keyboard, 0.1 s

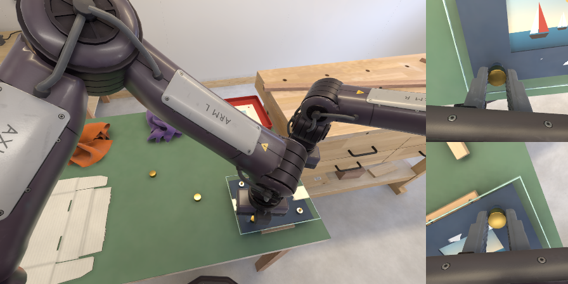R 226 541 326, 0 100 0, 98 0 -20, 22. L 109 542 189, 0 100 0, 100 0 -3, 22. Base. Head 2 50. Camera 603, 0 77 64, 100 0 0

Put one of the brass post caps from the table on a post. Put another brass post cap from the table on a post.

R> s1 e13 x21 L> w1 e13 x22
